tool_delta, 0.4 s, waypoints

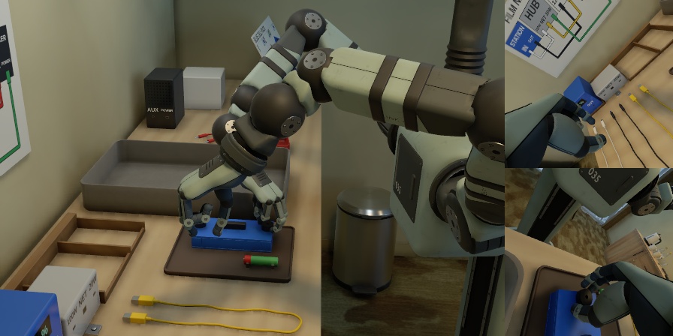R 37 582 1044, 0 100 1, 72 0 -69, 27, tips 13 21 104, 20 59 105, 4 61 105, -8 35 48. L -62 409 716, 0 100 0, 100 0 5, 11, tips 13 -23 104, 13 -56 105, 5 -37 62, -8 -34 56. Base. Camera 630, 0 40 92, 100 -1 0

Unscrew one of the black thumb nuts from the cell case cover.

R501503500500501600510t500495500i500505501m501504501r500498506 L500500500500500500501t500500500i500499501m500500500r501500500 B500500500
